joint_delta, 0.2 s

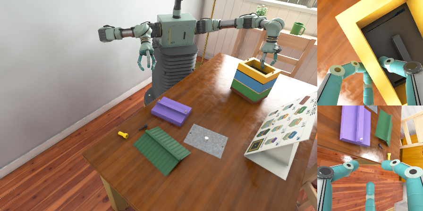R joints 107 70 -85 135 -149 100 -83, 504 -326 202, 76 -7 -64, 28 -87 42, 50, tips 0 -33 146, 28 17 146, -28 17 146. L joints 116 48 -105 63 -112 104 -89, 619 423 192, 27 -3 -96, 32 -94 12, 19, tips 0 27 146, 8 -10 142, -9 -10 143. Torso joints 182. Base. Camera 1487 -518 807, -71 19 -68, 24 97 3

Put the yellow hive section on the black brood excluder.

R500500500500500500500501t500499500i501500501m499500501 L502501498499500503496517t500508500i514494502m486494502 B500500500
